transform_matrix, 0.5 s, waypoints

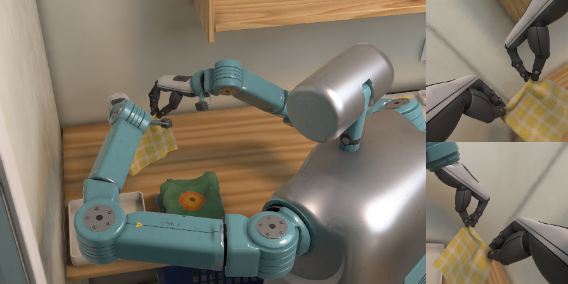R 580 22 292, 34 27 -90, 91 16 39, 0, tips 16 38 125, 22 52 126, 8 52 125. L 608 120 292, 34 -16 -92, -84 39 -38, 0, tips 16 -40 124, 22 -51 126, 5 -41 120. Base. Camera -355 862 1234, 51 -57 -64, -74 -67 1
right matrix: -0.248 0.907 0.339 0.580 0.950 0.158 0.271 0.022 0.192 0.389 -0.901 0.292; gripper: 0.000; thumb: 0.016 0.038 0.125; index: 0.022 0.052 0.126; middle: 0.008 0.052 0.125
left matrix: -0.427 -0.837 0.343 0.608 -0.904 0.394 -0.165 0.120 0.003 -0.381 -0.925 0.292; gripper: 0.000; thumb: 0.016 -0.040 0.124; index: 0.022 -0.051 0.126; middle: 0.005 -0.041 0.120
base: 0.000 0.000 0.000

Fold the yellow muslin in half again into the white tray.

right matrix: -0.157 0.901 0.404 0.628 0.943 0.015 0.334 0.055 0.295 0.434 -0.851 0.277; thumb: 0.020 0.074 0.107; index: 0.018 0.027 0.113; middle: 0.005 0.040 0.119
left matrix: -0.410 -0.824 0.391 0.672 -0.912 0.371 -0.173 0.147 -0.002 -0.428 -0.904 0.277; thumb: 0.019 -0.072 0.107; index: 0.018 -0.025 0.113; middle: 0.005 -0.039 0.119
